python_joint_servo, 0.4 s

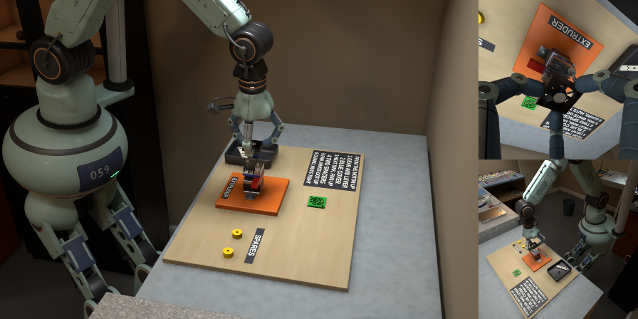R joints -15 25 100 1 48 -100, 461 138 146, -3 5 -100, -40 91 5, 40, tips 0 -26 133, 28 13 134, -24 11 132. Torso joints 251. Base. Camera 1110 -698 717, -56 67 -49, 78 63 -3
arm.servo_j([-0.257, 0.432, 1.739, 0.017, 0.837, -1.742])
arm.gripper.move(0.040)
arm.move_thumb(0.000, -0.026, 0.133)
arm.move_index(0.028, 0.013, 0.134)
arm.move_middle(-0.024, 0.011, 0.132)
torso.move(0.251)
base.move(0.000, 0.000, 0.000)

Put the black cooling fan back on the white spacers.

arm.servo_j([-0.258, 0.439, 1.748, 0.021, 0.824, -1.743])
arm.gripper.move(0.025)
arm.move_thumb(0.000, -0.021, 0.131)
arm.move_index(0.007, 0.007, 0.123)
arm.move_middle(-0.005, 0.008, 0.122)
